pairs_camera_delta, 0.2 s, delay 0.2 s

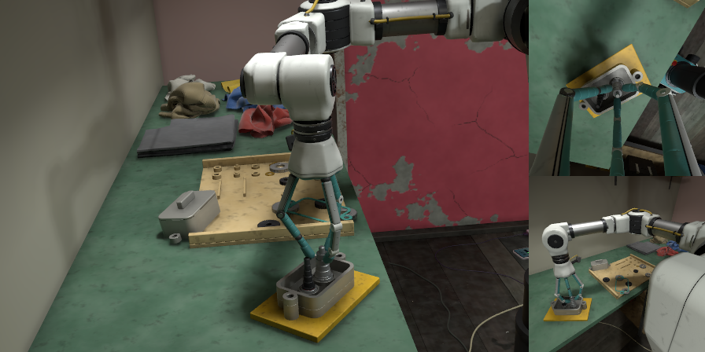R 94 126 1086, 9 92 38, 99 -4 -15, 22, tips 0 -17 199, 16 9 199, -15 10 199. Base. Camera 608, -8 -93 -37

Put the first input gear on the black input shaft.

position x=-7 y=-47 z=+22 rotation rx=-0.8 ry=-2.9 rz=-1.4 grip=+18 thumb thumb_x=+0 thumb_y=-10 thumb_z=+0 index index_x=+8 index_y=+4 index_z=+0 middle middle_x=-9 middle_y=+4 middle_z=+0 | base forward=+0 left=+0 turn_left=+0.0
